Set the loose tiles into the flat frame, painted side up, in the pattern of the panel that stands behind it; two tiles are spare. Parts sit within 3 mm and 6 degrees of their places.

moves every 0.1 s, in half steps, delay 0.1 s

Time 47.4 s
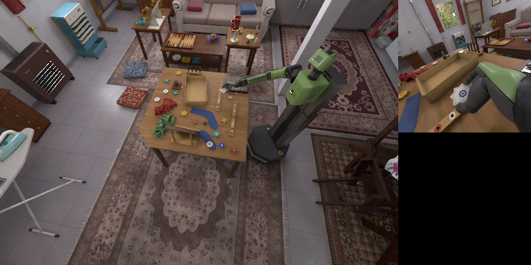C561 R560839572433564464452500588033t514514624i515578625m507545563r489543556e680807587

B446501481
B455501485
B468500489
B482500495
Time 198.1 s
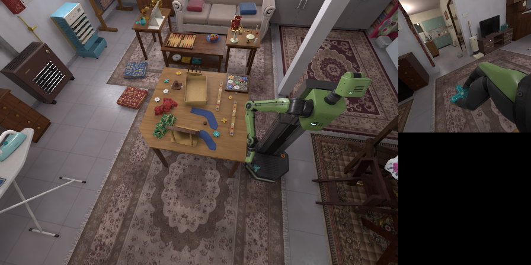C561 R600839358548565441422500437015t516525624i516564625m507545563r490543555e596779464

B455504428
B452504425
B450505422
B448505420
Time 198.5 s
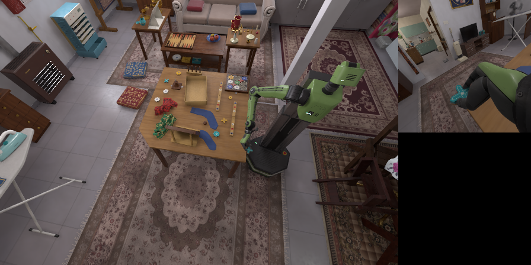C561 R592839405532565431409500458015t516525624i516564625m507545563r490543555e617779513

R500504498 B447505418
B446505419
B446505418
B445505418
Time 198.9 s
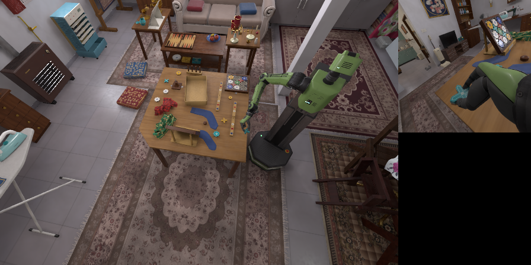C561 R595839448516564425402500479015t516525624i516564625m507545563r490543555e639779543

B446505419
B447505421
B449505423
R498504494 B451504425
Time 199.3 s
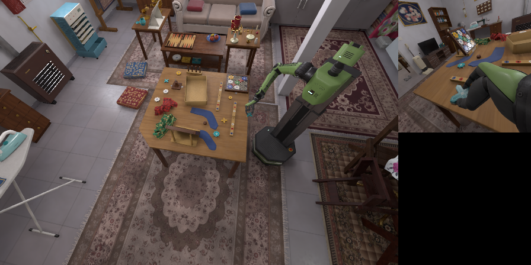C561 R611839494497564424400500504015t516525624i516564625m507545563r490543555e677779575

B454504428
B457503431
B460503436
B463503444
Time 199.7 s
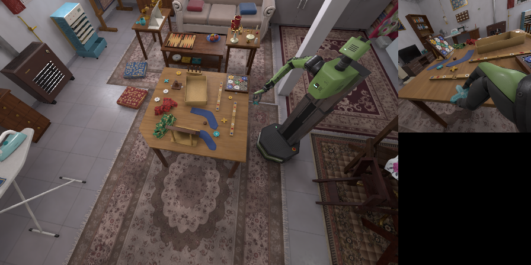C561 R635839533479564427404500528015t516525624i516564625m507545563r490543555e724779598

B466502449
B470502456
B475502463
Rt500516496 B480501470
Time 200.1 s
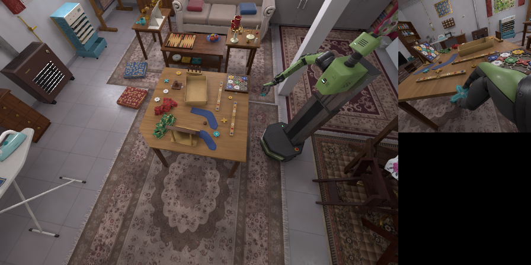C561 R657838554468564430409499541015t516525624i516564625m507545563r490543555e751778606

R475516486 B484501478
B489501484
R481516487 B494501490
hold
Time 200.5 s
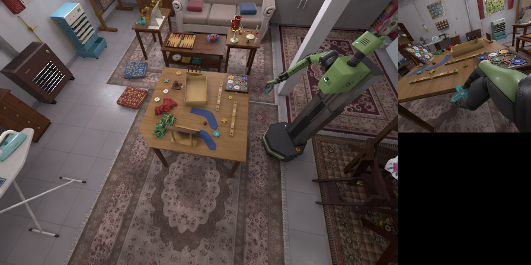C561 R665837561465564432411499546015t515525624i516564625m507545563r490543555e760778607

hold
hold
hold
Rt502516496
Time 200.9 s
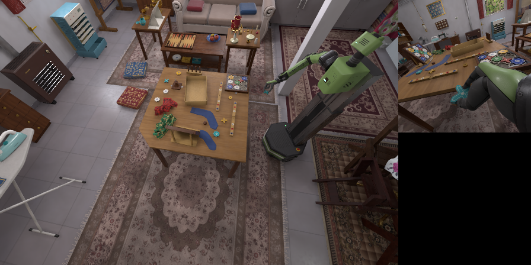C561 R664837560465564432411500546015t515525624i516564625m507545563r490543555e761778607

hold
hold
hold
hold
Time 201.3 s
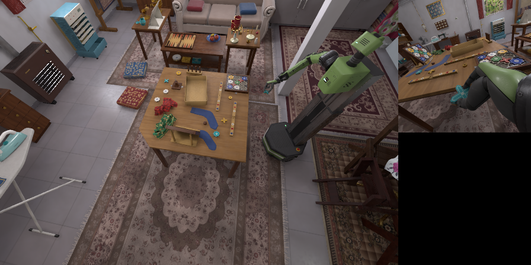C561 R664838561465564432411500546015t515525624i516564625m507545563r490543555e761778607

B500500500
B505500498
B516500493
B529500484
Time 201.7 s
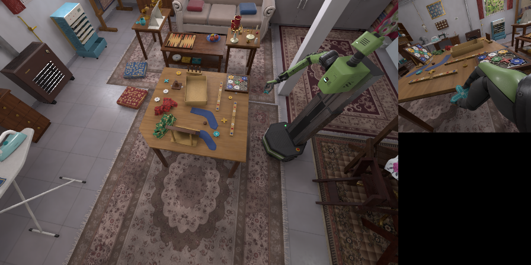C561 R662837560465564432411499546015t515525624i516564625m507545563r490543555e758778607

B540499473
B549498467
B557497464
B563496462
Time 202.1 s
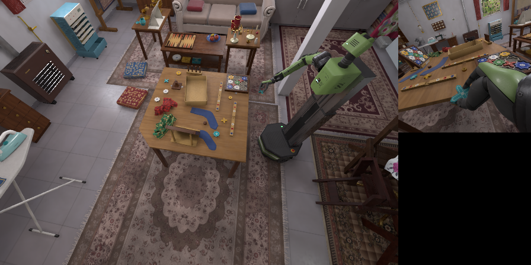C561 R646837563460564435414500552015t515525624i516564625m507545563r490543555e745778604

B566496464
R477520492t503516496 B567496467
B564497470
B558497472
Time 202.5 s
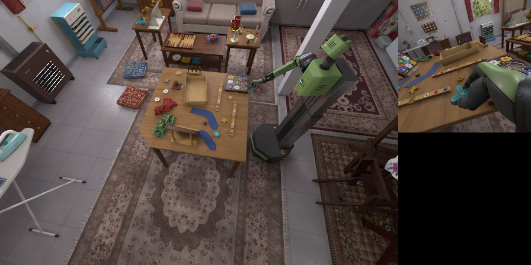C561 R620840570455565439420501560015t516525624i516564625m507545563r490543555e728779601

B551497476
B542497480
R494502494 B532498488
B520498495
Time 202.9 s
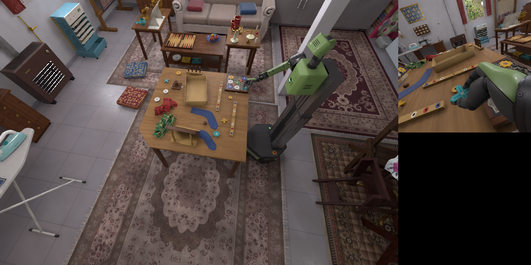C561 R608839577451565442424500565015t516525624i516564625m507545563r490543555e717779599

B508498500
R504500498
hold
hold
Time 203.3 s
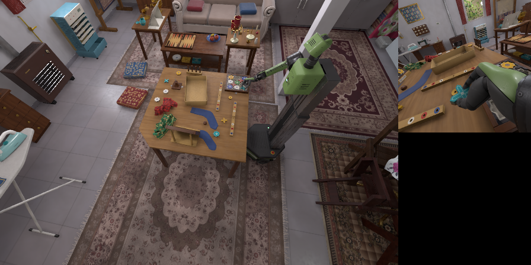C561 R607839577450564442424500565015t516525624i516564625m507545563r490543555e714779600

hold
hold
hold
hold
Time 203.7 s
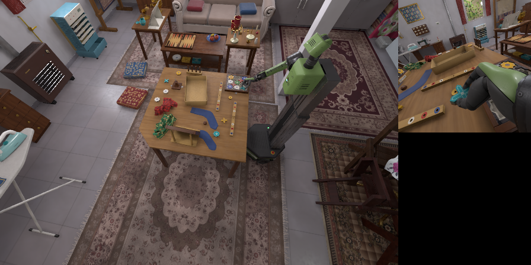C561 R606839577450565442424500565015t516525624i516564625m507545563r490543555e715779600

hold
hold
R497512518500502498500 B500500500
R497520538502506494500
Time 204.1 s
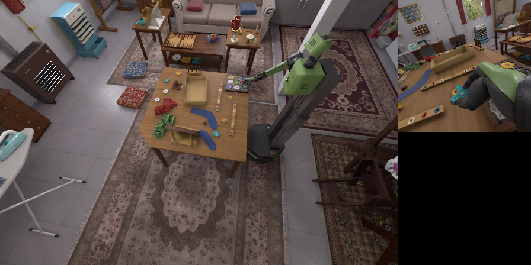C561 R606840578450565442424500565015t516525624i516564625m507545563r490543555e714779600

R498526558503508490500
R498528572505512490500
R498530584505514490500
R497532586507516490500
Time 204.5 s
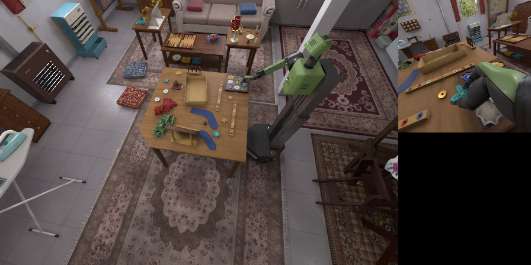C561 R607845593451570448430504571015t516525624i516564625m507545563r490543555e711775605

R498536584507518492500
R498540576508518495500
R500542558506516496500
R497542538506512498500
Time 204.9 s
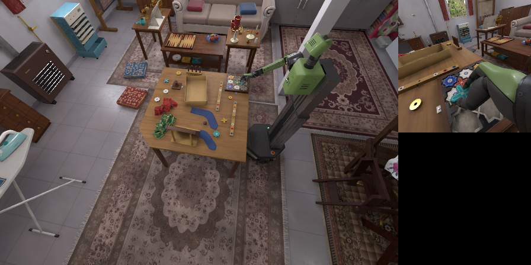C561 R607851609449574457438503579015t516525624i516564625m507545563r490543555e708776605

R497536518504510498500
R497528508
R496518502502502500500
Rt500516496
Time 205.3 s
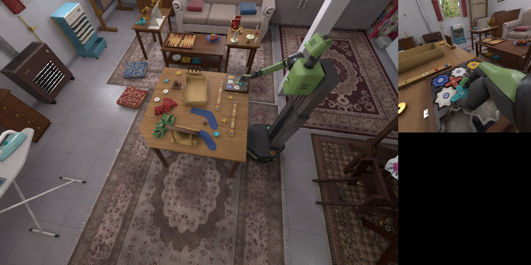C561 R607858613447575462443501582015t516525624i516564625m507545563r490543555e707782601

hold
hold
hold
hold
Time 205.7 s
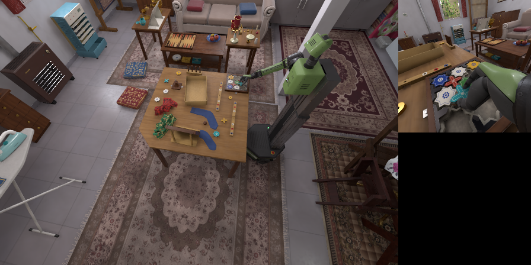C561 R607858612446575462443501582015t515525624i516564625m507545563r490543555e707783600

R496500500
hold
hold
hold
R498514500498504500500
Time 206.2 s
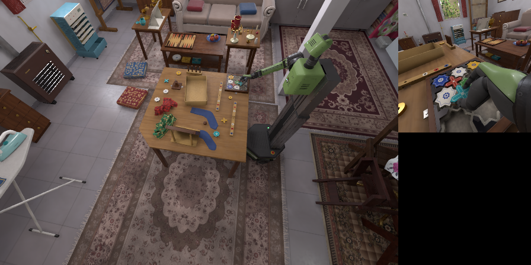C561 R607858612446575462443501582015t515525624i516564625m507545563r490543555e707783600

R498524500498506500500
R498524500498506500500
R498518500t502516496i502483494
R498510500
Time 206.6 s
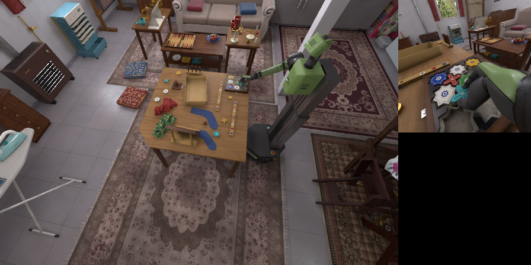C561 R607861612445575463446502584015t515525624i516564625m507545563r490543555e707786597

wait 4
R498502502t502513497i502488496
Rt501504499i501496499
Rt500499500i500501500
R498500500t500498500i500502500
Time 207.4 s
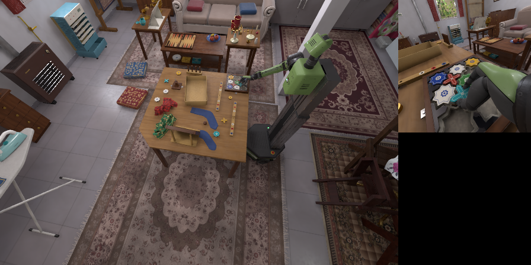C561 R607862612445575463446502584017t515523624i515564625m507545563r490543555e706787597

R498494500t500498500i500504500
R498486498500498500500t500497500i500505500
R496472480498496500500t500496500i500508500m500499505r500498505
R495458460496492500500t500499500i500506500m500498507r500499505
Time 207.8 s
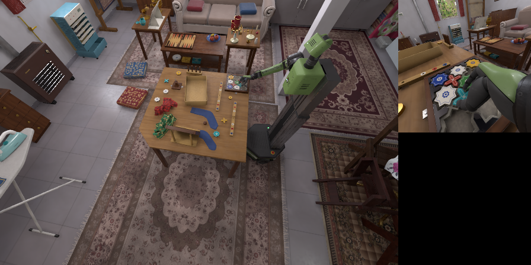C561 R607859612446575462445503584021t515521624i515568625m507545563r490543556e707785598

R495452437494490500500m500498507r500499505
R496454421494490500500m499500506r500499506
R496456415494490500500m499500505
R495456413494492502500r500499504
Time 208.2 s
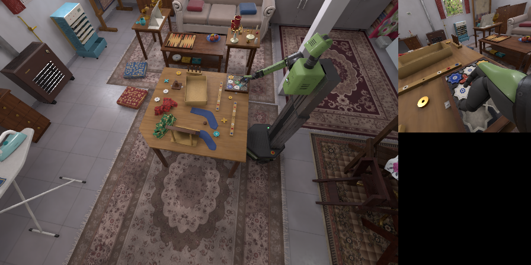C561 R606848597449574456440506580024t515520624i515573625m506544572r490541563e710779602

R495458413496492504500
R497460411496492504500
R497460411496494506500
R497460411497494508500
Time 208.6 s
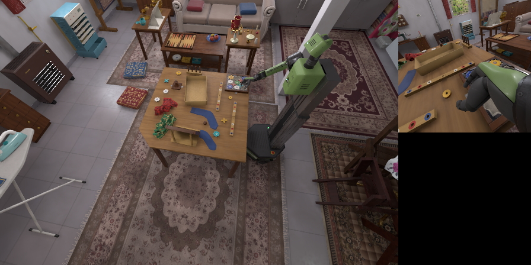C561 R606839578450571451436507576023t515520624i515574625m506543574r490540566e714780599

R497460411499494508500
R499460412499496508500
R499458412499498510500
R498458416499498510500
